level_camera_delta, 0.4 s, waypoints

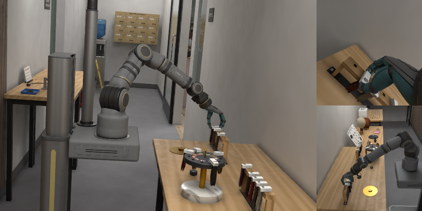R 318 475 2006, 9 100 1, 99 -9 7, 34, tips 13 15 105, 17 62 106, 3 61 106. Base. Camera 594, 2 19 98, 100 -8 0

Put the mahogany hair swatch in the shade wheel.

R500492500499501500483t501511498i500492498m501494498 B500500500
